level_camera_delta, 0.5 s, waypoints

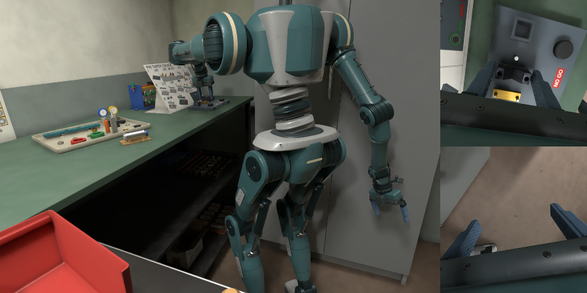R 694 687 931, 31 94 -16, 43 -29 -85, 110. L -90 226 1453, 11 97 23, 92 -1 -40, 57. Base. Camera 1181, -2 34 94, 100 5 0

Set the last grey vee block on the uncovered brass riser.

R500500500 L467445466498484501473 B500500500
